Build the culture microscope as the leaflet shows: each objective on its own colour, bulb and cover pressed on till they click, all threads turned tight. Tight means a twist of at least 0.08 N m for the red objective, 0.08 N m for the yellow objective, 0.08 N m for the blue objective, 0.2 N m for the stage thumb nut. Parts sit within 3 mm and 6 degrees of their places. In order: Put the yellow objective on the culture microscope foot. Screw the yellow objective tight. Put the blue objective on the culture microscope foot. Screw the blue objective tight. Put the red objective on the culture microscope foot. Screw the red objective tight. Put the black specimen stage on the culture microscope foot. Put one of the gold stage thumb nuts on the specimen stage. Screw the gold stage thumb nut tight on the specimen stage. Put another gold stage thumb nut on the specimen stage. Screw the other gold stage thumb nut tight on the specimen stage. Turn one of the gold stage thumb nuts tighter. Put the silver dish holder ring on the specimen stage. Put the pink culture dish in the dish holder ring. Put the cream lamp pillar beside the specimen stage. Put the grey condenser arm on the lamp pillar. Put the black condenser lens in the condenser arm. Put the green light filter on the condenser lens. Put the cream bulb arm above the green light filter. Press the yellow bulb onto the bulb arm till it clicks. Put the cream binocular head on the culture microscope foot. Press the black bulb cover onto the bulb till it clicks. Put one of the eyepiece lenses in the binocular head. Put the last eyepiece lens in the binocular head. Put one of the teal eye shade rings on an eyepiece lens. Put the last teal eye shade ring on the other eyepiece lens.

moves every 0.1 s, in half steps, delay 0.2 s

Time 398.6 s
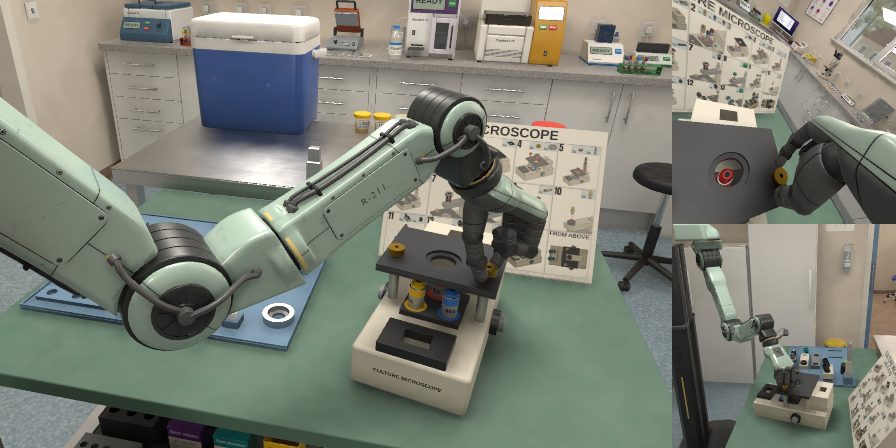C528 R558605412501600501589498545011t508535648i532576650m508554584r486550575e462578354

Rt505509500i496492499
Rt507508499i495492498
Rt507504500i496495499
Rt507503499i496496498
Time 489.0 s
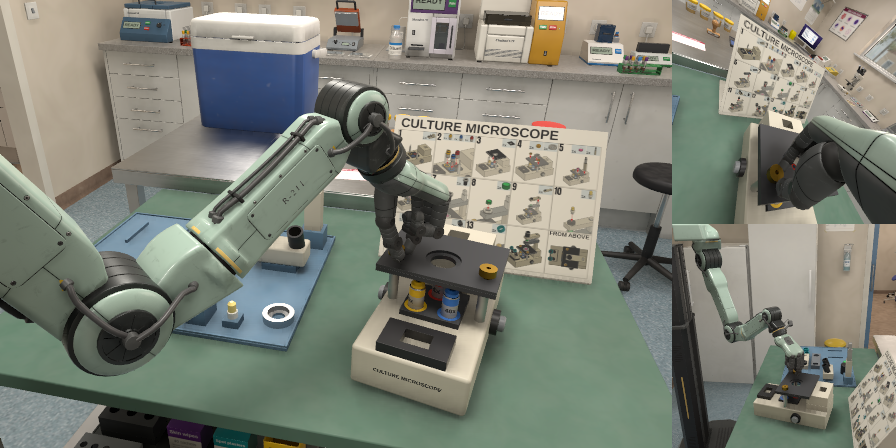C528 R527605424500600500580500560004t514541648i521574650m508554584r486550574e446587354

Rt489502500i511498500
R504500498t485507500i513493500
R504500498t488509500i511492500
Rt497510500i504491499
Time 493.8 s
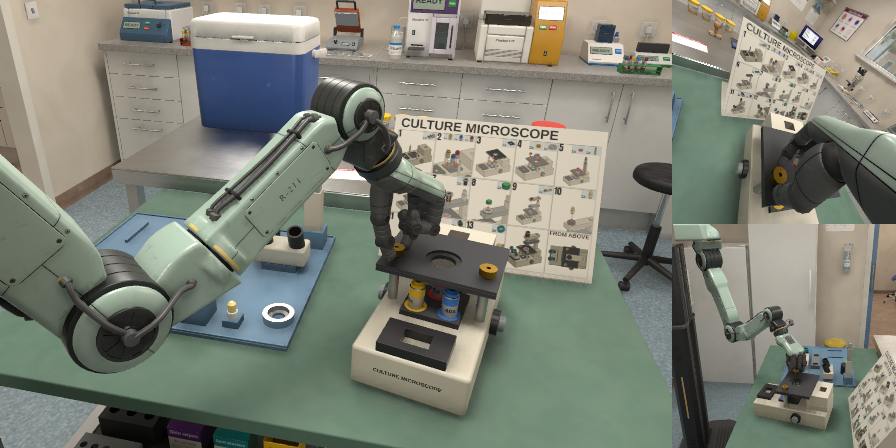C528 R526605426500600500580500560013t515534649i524579650m508553587r486549577e446587355

R498498501502500499500
Ri499501500
hold
hold
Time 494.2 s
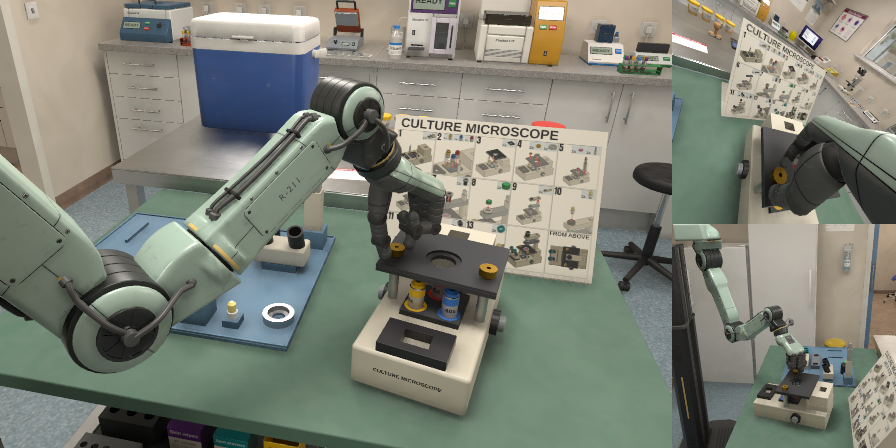C528 R525605426500600500580500560017t519531649i521581650m508553589r486549580e446587354

Rt500505500i500496500
Rt500506500i501494500
Rt500506500i501494500
Rt500501500i501494500
Rt501505498i501494498
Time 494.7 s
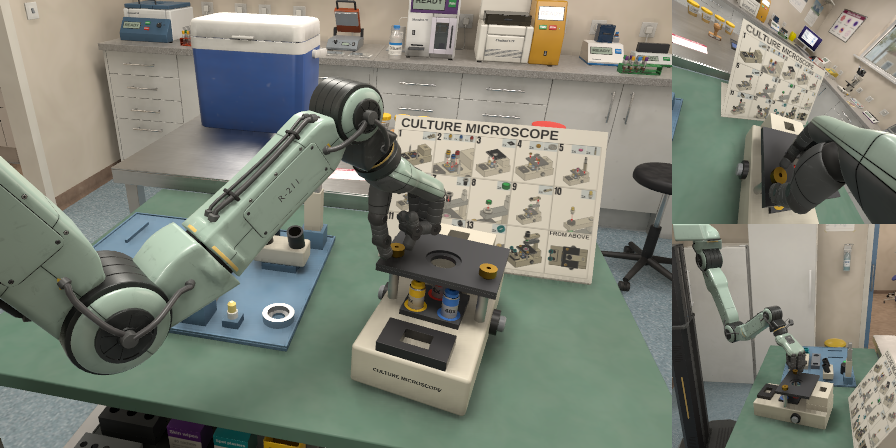C528 R525605426500600500580500560012t519535649i520578650m508553589r486548580e446587354

Rt501511497i501489497m500500497r500500497
Rt501517495i502485495m500500496r500500496
hold
Ri502485495m500500496r500500497
Rt502515496m500500496r500500497
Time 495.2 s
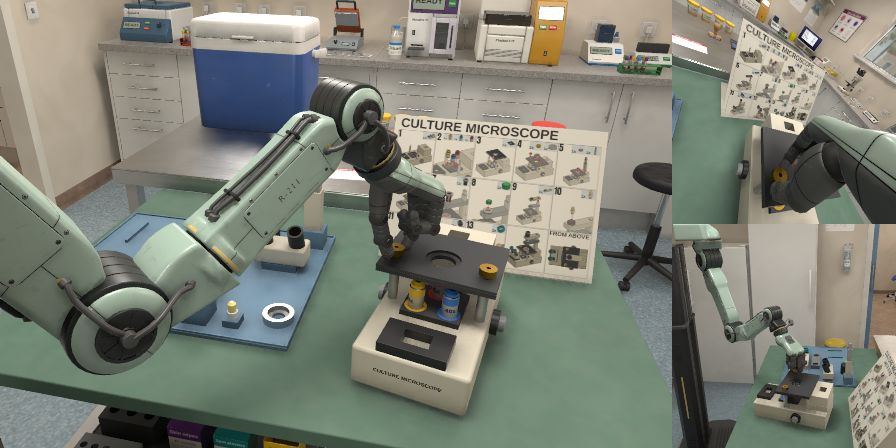C528 R525605426500600500580500560009t519537648i521576650m508553586r486549576e446587354

Rm500500496r500500497
Rm500500496r500501497
hold
Rm500500497r500501497
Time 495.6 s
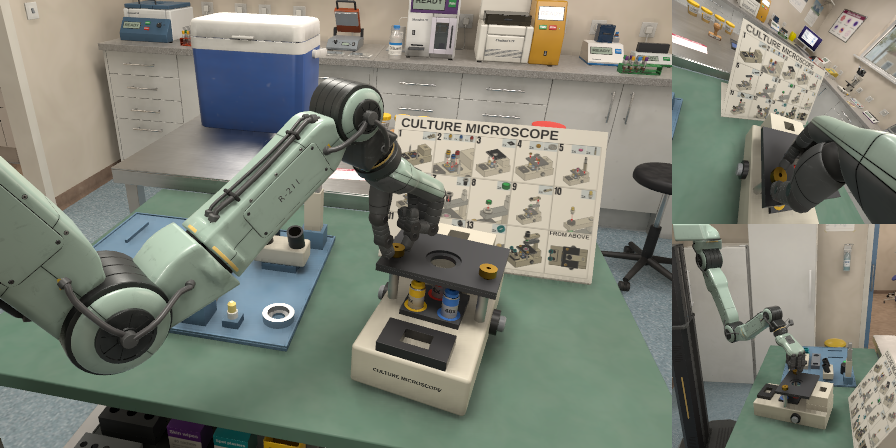C528 R525605426500600500580500560009t519537648i521576650m509553581r486549573e446587354

Rt503516496m500500497r500501497
hold
Rm500501498r500501498
hold
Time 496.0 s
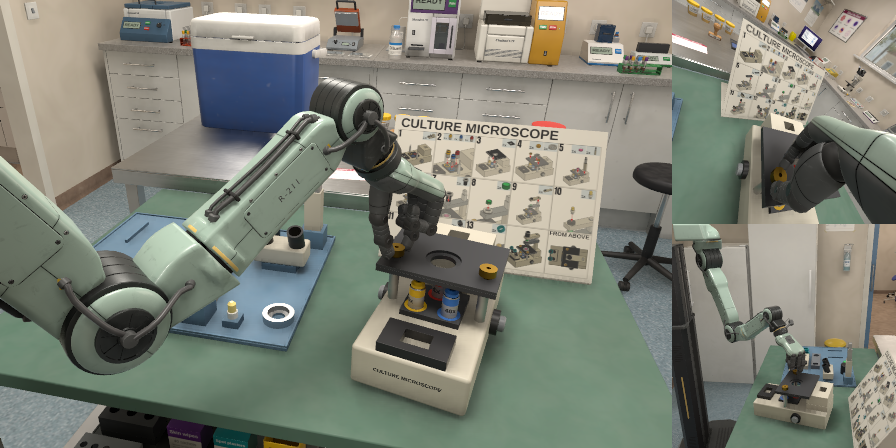C528 R525605426500600500580500560009t519537649i521576650m509553577r486550569e446587354

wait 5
Rt501510497i501491497m500500501r500500501
Rt500497500i500503500m500500503r500499502
Rt499495500i502504500r500499503
Rt493497500i507502500m500500503r500499503
Rt487502500i512498500m500500503r500500503
Rt485507500i514493500
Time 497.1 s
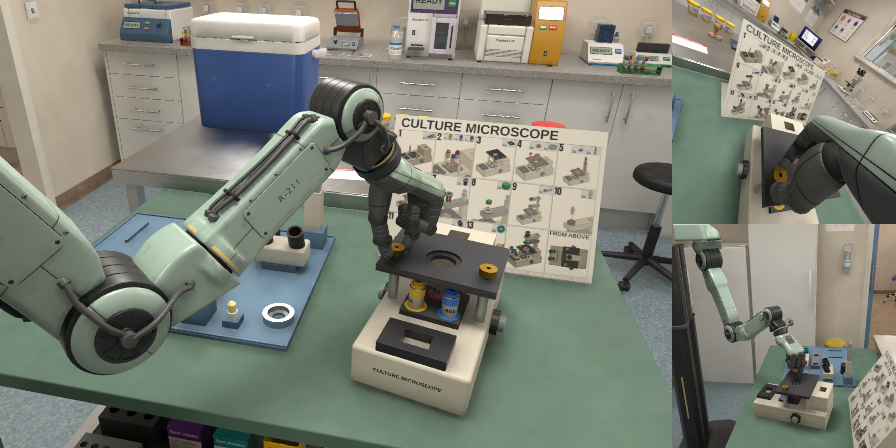C528 R525605426500600500580500560013t519534649i521579650m509554578r486550570e446587354

Rt490509500i510492500m500500502r500500502
Rt499511500i502491499
Rt508513499i495487497m500500501
Rt512515498i492485495m500500501r500500501
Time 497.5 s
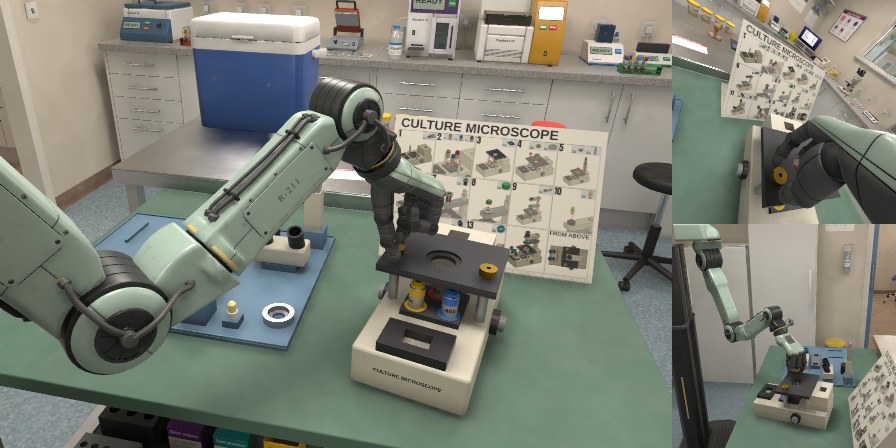C528 R525605426500600500580500560006t503539649i537573650m509554581r486550573e446587354

Rt514509499i494489496
R500500500i494490496
Rt514508499i494490496m500500501
Rt515509498i494489496
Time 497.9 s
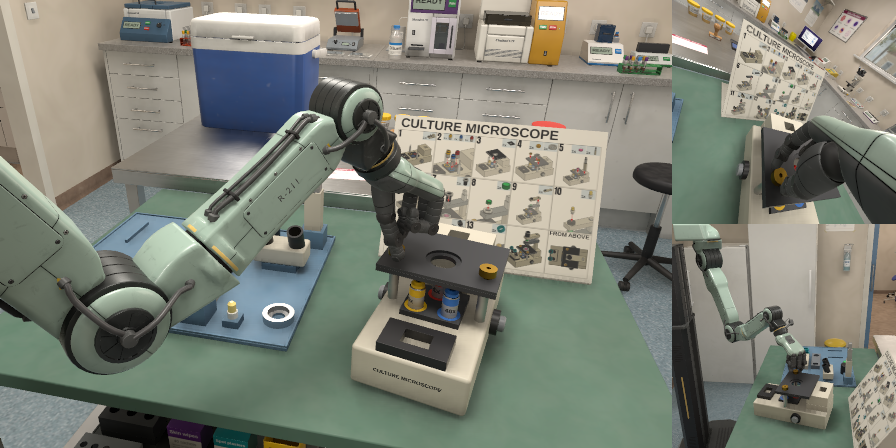C528 R525605426500600501580500560000t505545649i535569650m509554582r486550574e446587354

Rt516510497i493489495
Rt517511496r500500501
Rt516511496i494487494
Rt516512496i496487495
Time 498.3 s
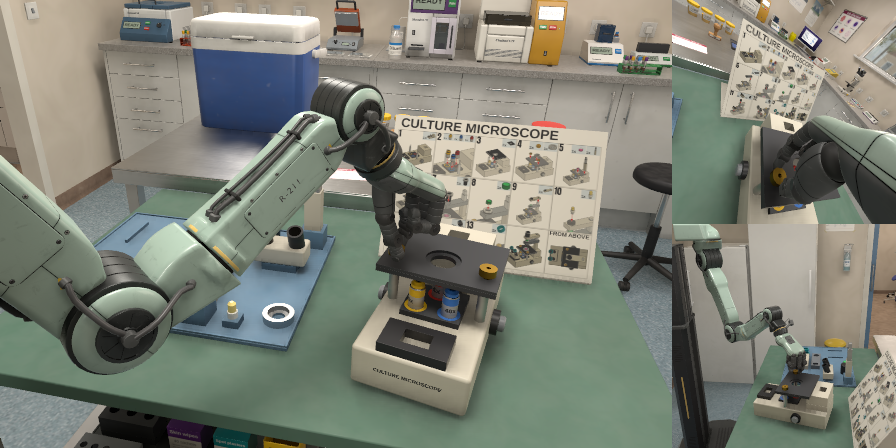C528 R526605426500600500580500560001t507543648i530572650m509554583r486550574e446587354

hold
Rt510494501i498503500
Rt507490502i499507501
Rt506490502i499507501
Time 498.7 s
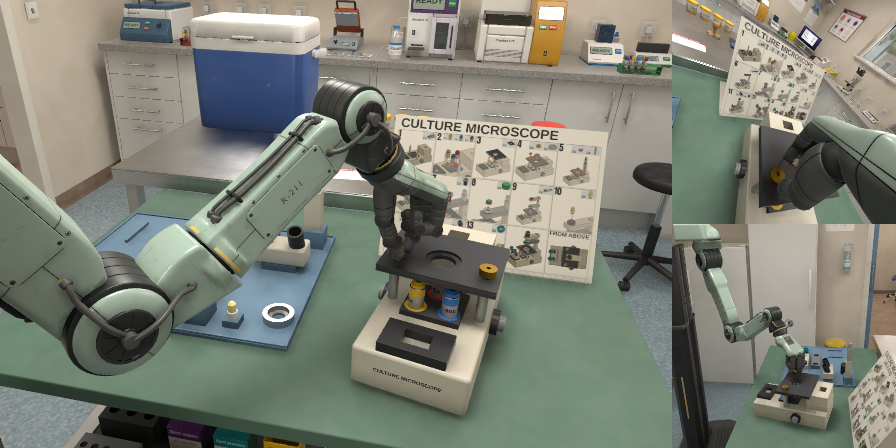C528 R527605425500600500580500560001t512543647i522573649m509554583r486550575e446587354

Rt499496500i504504500
Rt490501500i510499500
Rt485506500i514494500
R503500496t487508500i513492500
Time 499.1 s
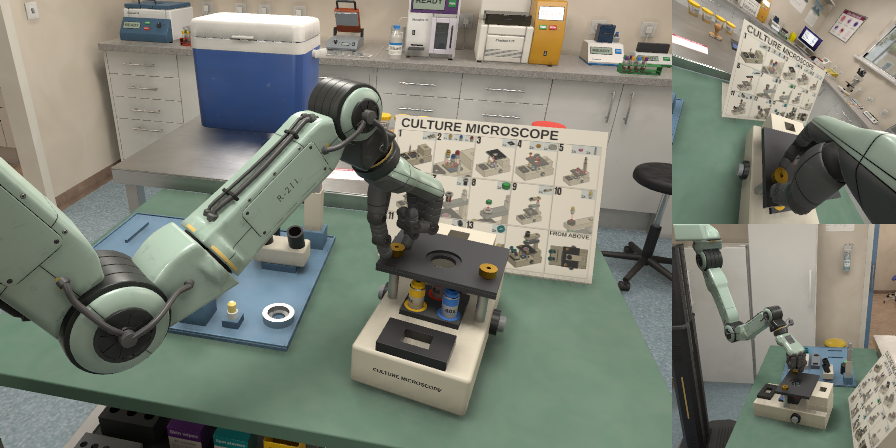C528 R525605426500600500580500560014t518533649i522580650m509554583r486550575e446587354

Rt495509500i506491499
Rt505512499i498489497
Rt511515499i492485496
R500500500t514509500i493488497
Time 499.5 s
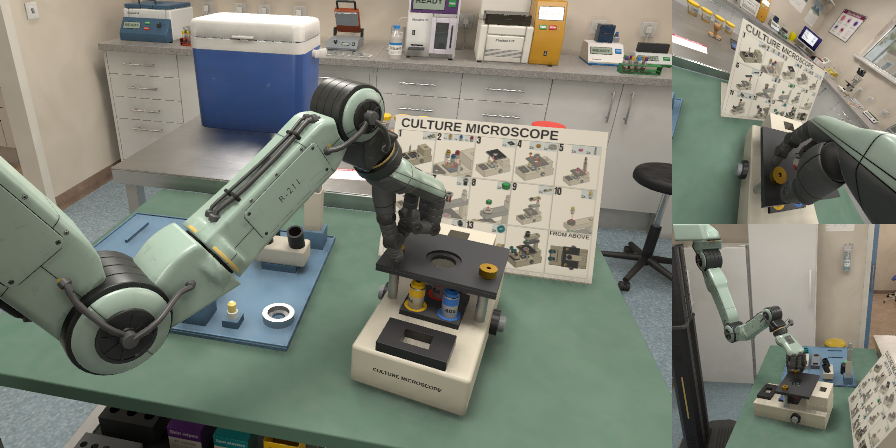C528 R526605425500600501580500560003t502541649i538572650m509554583r486550575e446587354

R498498501t513508499i494489496
Rt514508499i494490496
Rt515509498i494489495
Rt516509497i493489495
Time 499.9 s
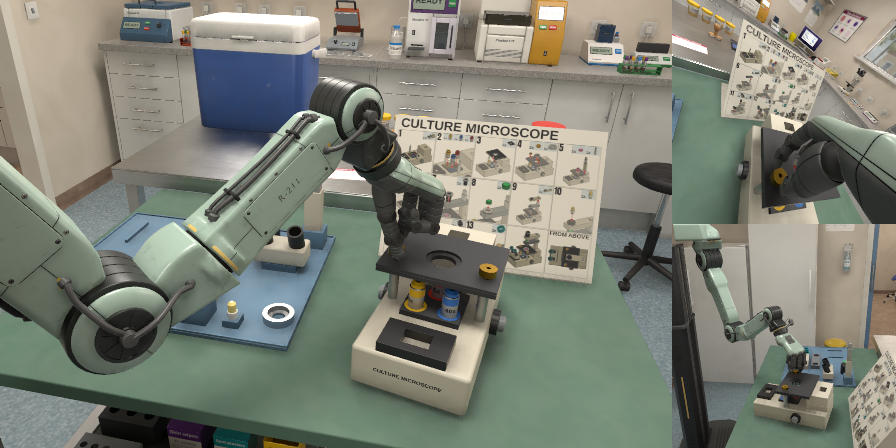C528 R525605426500600501580500560000t505545649i535569650m509554583r486550575e446587354

R499500498t517510497i493488495
Rt516511496
Rt516511496i496487495
Rt516512496i497487495
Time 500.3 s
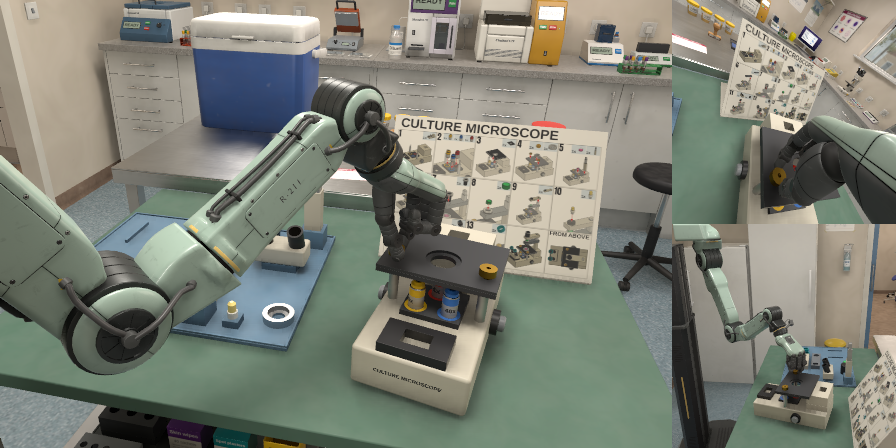C528 R526605426500600501580500560001t508543648i528572650m509554583r486550575e446587354

Rt511494502i495503500
Rt510492502i497505500
Rt508490502i500507500
Rt501495500i502504500
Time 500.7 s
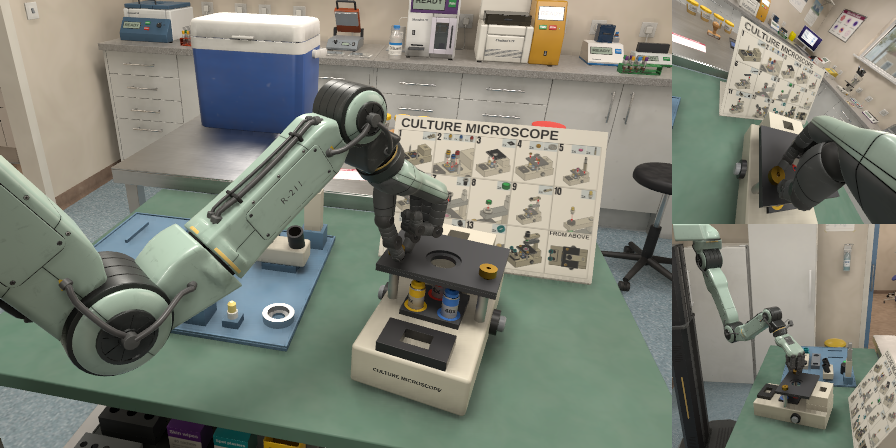C528 R527605425500600500580500560002t511543647i521573650m509554583r486550575e446587354

Rt493499500i508500500
Rt487504500i513496500
R503500496t485508500i514493500
Rt491509500i509492500
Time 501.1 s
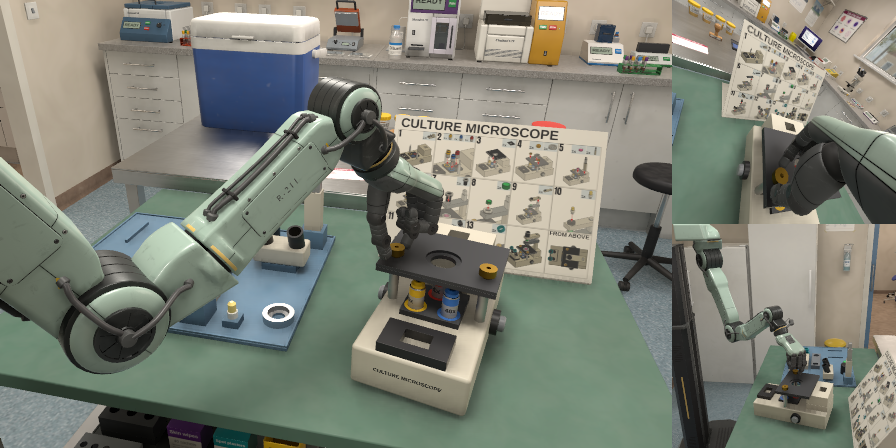C528 R525605426500600500580500560015t516533649i524580650m509554583r486550575e445587354

Rt501511499i501490498
Rt510514499i494486497
Rt513514498i492485495
R500498500t513508500i493489497
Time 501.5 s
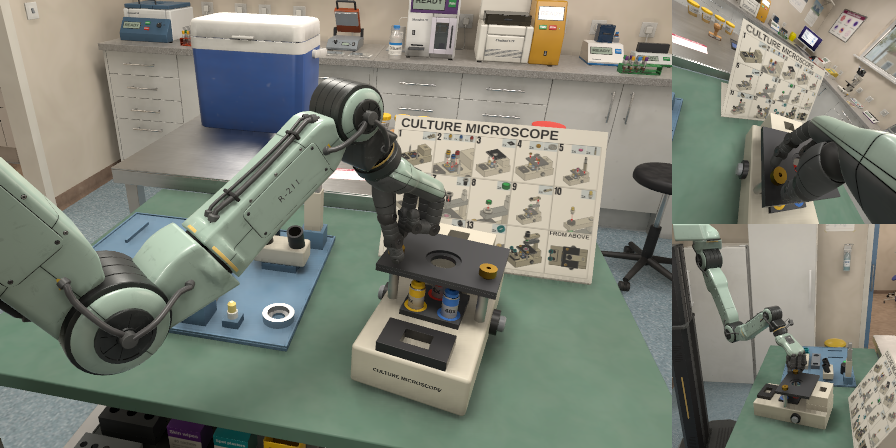C528 R525605426500600500580500560000t503543649i538570650m509554583r486550575e446587354

Rt513508499i494490496
R500500500t514508499
Ri495489495
Rt515509498i494489495
Rt516510498i494489495
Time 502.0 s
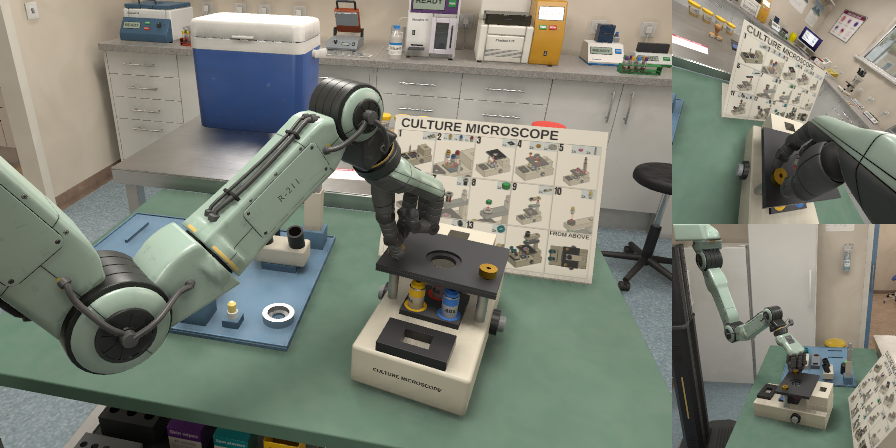C528 R525605426500600501580500560000t504544648i533569650m509554583r486550575e446587354

Rt517510497i495488495
Ri496488495
hold
Rt504494501i500503500
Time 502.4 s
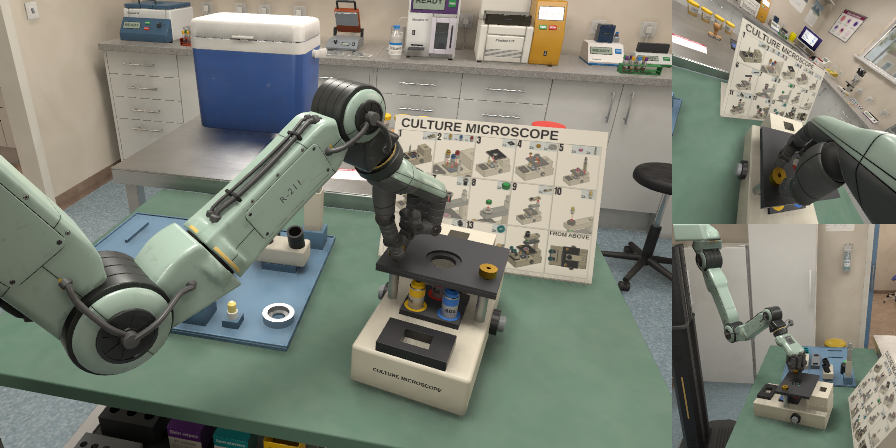C528 R526605425500600501580500560001t508543648i529572650m509554583r486550575e446587354

Rt503491501i502505500
Rt502492501i502505500
Rt498498501i504502500
Rt494502500i507498500
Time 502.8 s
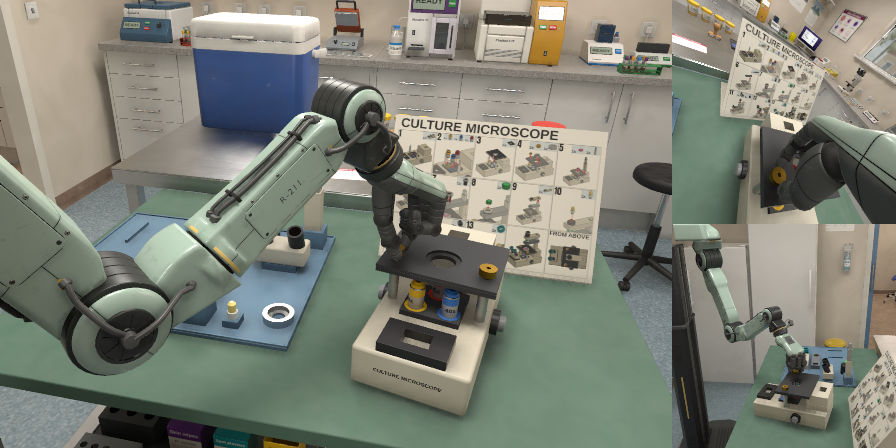C528 R526605425500600501580500560008t510538648i528576650m509554583r486550575e446587354

Rt491506500i508495500
Rt493506500i507494500
Rt500508500i501492499
Rt508512499i495488497
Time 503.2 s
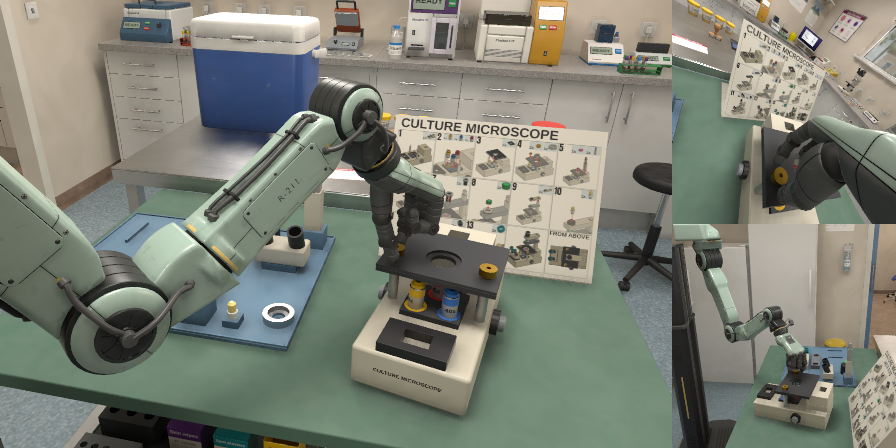C528 R525605426500600500580500560008t504537649i535575650m509554583r486550575e446587354

Rt513515498i492485495
Rt514509500i494490497
Rt513508500
Rt513508499
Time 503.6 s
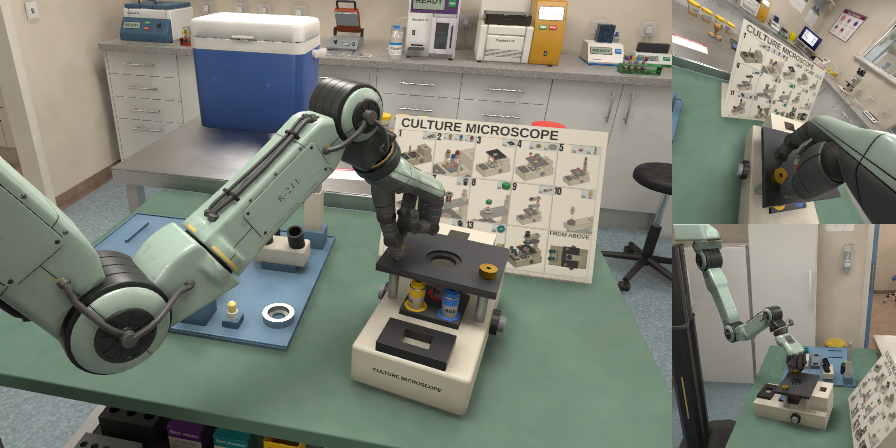C528 R525605426500600500580500560000t504545649i536568649m509554583r486550575e446587354

Ri495490496
Rt514509499
Rt514509499i495490496
Ri495490496
hold
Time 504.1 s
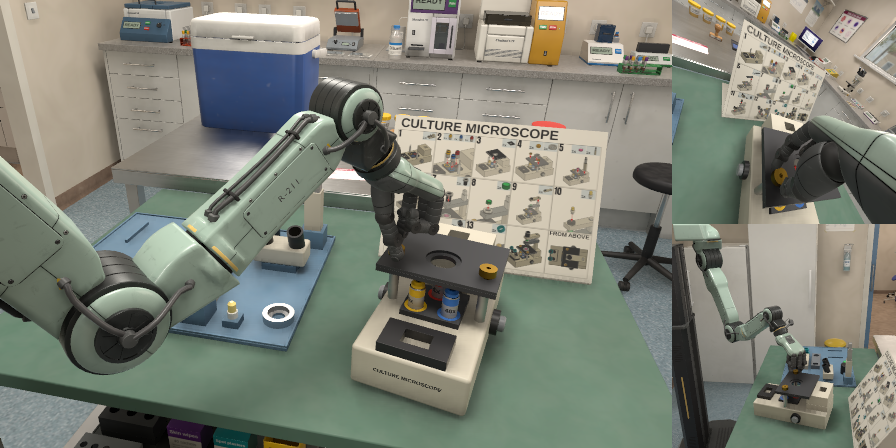C528 R525605426500600501580500560000t505544648i534569650m509554583r486550575e446587354

Rt515509499
Rt512512497i496488495
Rt507506499i498494497
Rt502497501i501503500
Rt501494501i503506500
Rt504493501i500506500
Rt507493500i494506500
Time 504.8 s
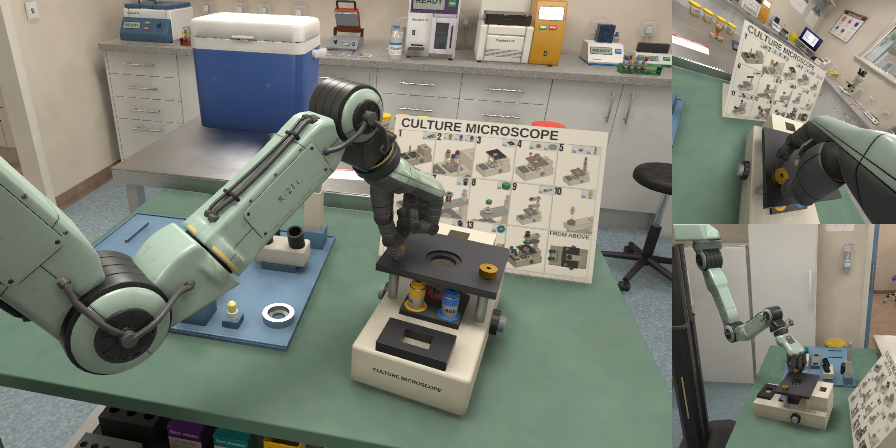C528 R525605426500600501580500560002t504542648i533572650m509554583r486550575e446587354

Rt511494500i490506500
Rt511495500i489504500
Rt499501500i501499500m500500501
Rt502499500i497500500m499499505r500499503
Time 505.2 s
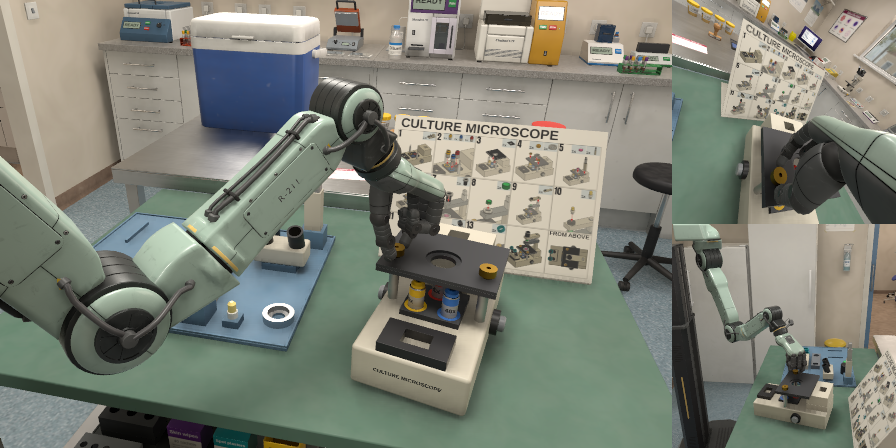C528 R525605426500600500580500560014t514534648i526580650m509554583r486550575e446587354

Rt504499500i496500500m499499505r500499505
Rt506503500i495502500m500499504r500499504
Rt502505500i498498500m500499502
Ri500497500
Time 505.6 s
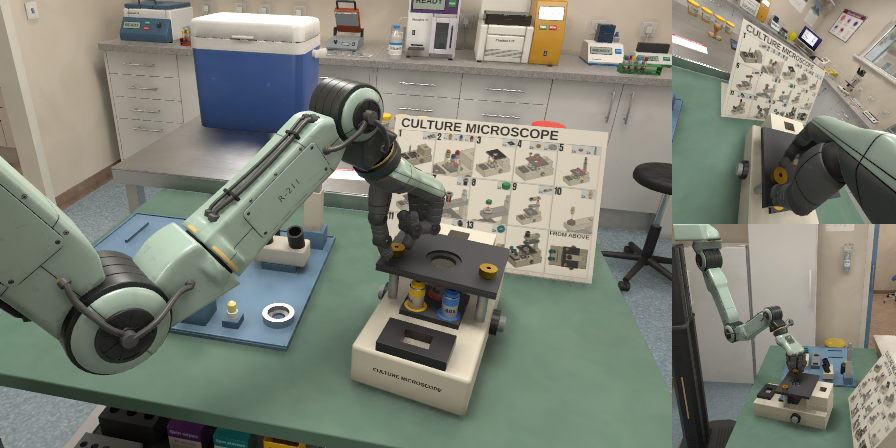C528 R525605426500600500580500560015t518533649i521580650m508553588r486549579e446587354

Rt500499500i500496500
Ri500496500
Rt501506499i501496499
Rt503528491i504476491m500500497r500500498
Rt506546479i508459480m500500496r500500496
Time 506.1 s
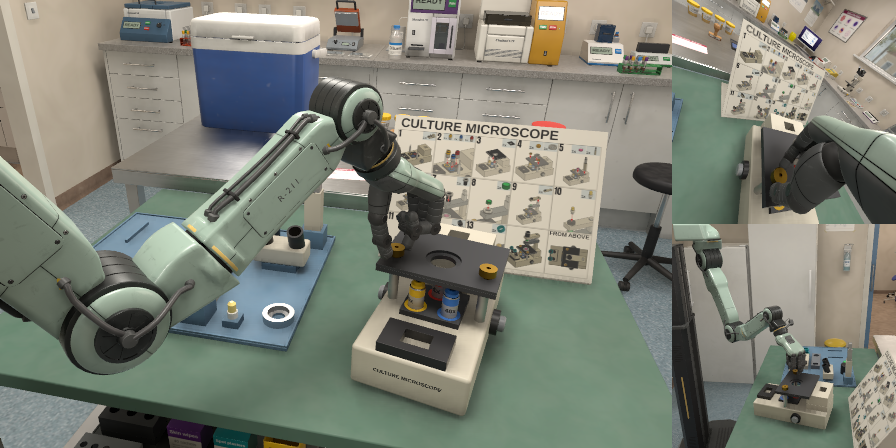C528 R525605426500600501580500560011t519534649i521577650m508552589r486548580e446587354

Rt508553471i510452472m500500496
Rm500500496r500500496
Rm500500496r500500497
Rm500500496r500500497
